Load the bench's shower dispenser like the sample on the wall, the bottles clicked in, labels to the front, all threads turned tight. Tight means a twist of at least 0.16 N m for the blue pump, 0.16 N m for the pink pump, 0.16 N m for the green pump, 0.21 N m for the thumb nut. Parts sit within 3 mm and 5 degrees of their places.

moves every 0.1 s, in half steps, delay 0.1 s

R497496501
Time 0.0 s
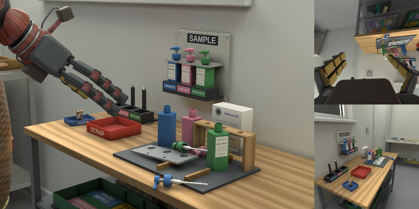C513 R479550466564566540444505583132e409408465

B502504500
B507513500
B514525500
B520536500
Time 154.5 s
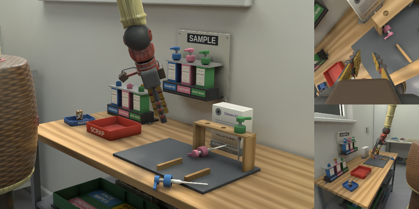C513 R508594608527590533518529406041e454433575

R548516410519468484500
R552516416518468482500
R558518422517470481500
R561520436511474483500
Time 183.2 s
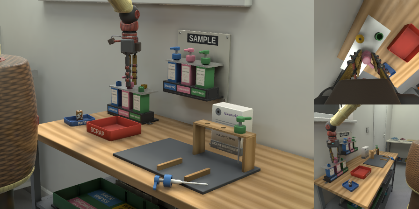C513 R472588724501600500458501409033e426464644

R497496497502612501500
R497496497502612501500
R499496497502612501500
R499496497500608500500
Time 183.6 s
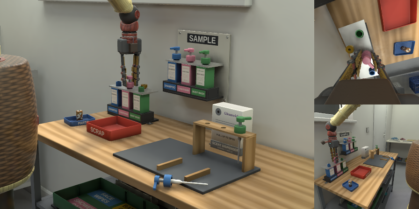C513 R471588724501600501408501461033e426464644

R499496497500592500500
R499496497500568500500
R499496497500536500500
R499496497500512500500
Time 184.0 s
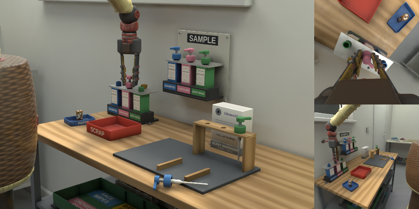C513 R471588724500600500405500531033e426464644

hold
hold
R499496497500500500512
hold
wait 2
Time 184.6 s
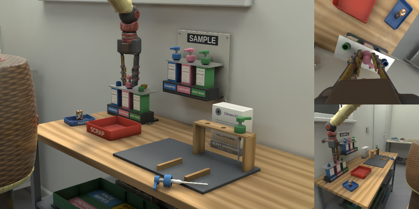C513 R471588724500600500406500533033e426464644

hold
Re501528498
hold
hold
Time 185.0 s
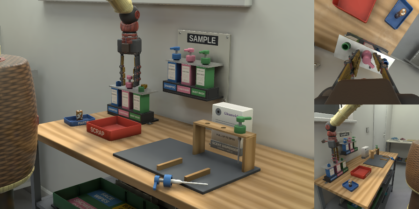C513 R471588724500600500406500533045e426465644

R499492497
R500478496
R499460497
R497444497
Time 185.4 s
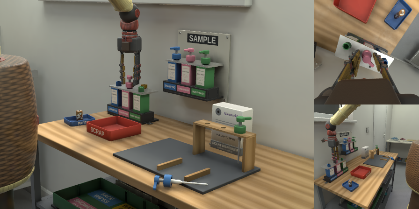C513 R472584724500600500406500533045e426462643

R498440495500496500500
R498458495500474500500
R499482497500446500500
R499498497500418500500
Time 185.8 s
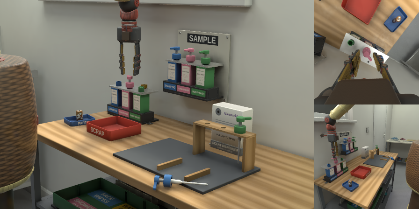C513 R471576723501600501402501520045e425457642

R501498498500396500500
R499496497500388500500
R497494497501386498500
R498494495501386498500
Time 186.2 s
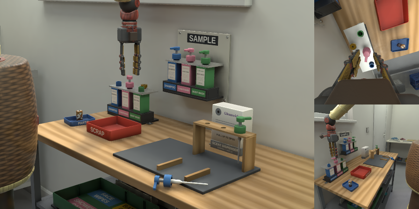C513 R471576724501600501416501446045e425457642

R500494496500386500500
R500496496500386500500
R499498497500386500500
R499496497500386500500
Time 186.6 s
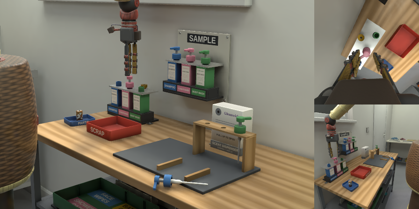C513 R471576724501600501497501400045e425457642

R499496497501386498500
R500496496501386498500
R498496495500386500500
R497494497500386500500
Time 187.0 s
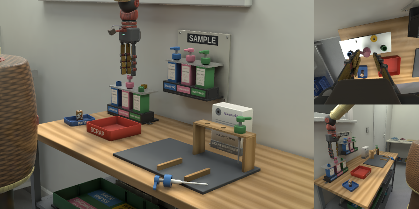C513 R471576724501600501567500425045e425456642

R499496497501386498500
R499496497501386498500
R500496496500384500500
R500496496500384500500
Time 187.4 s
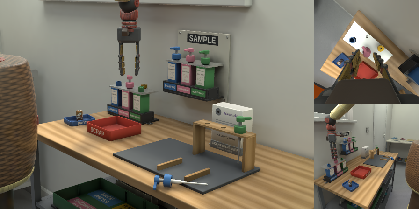C513 R471576724500600501600500502045e425456642

R500496496501390498500
R497496497501408498500
R497500497501432498500
R499524497500462500500
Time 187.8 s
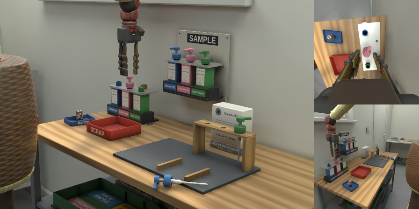C513 R471576724500600501568499574045e425457642

R500550496
R500554496
R499536497501500498481
R497514497
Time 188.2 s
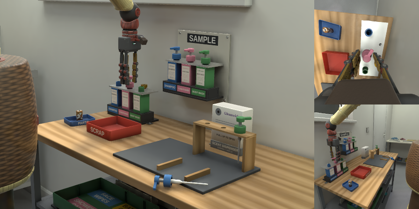C513 R472586724500600501563499577045e426463644

R496502494
hold
hold
hold
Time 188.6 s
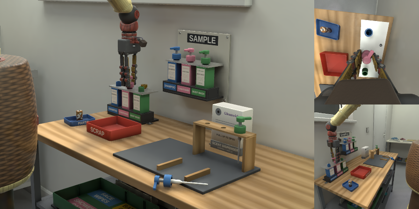C513 R471588724501600501563498577034e426464644

R498498495500504500500
R498498495500524500492
R498498495499550502500
R498498495499576502500
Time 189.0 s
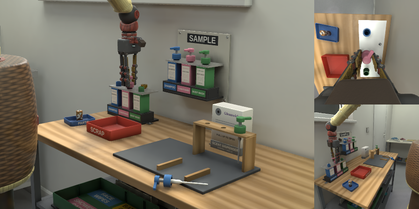C513 R471588724501600501572498569033e426464644

R498498495499594502500
R498498495501602503500
R498498495501604503500
R498498495501604503500
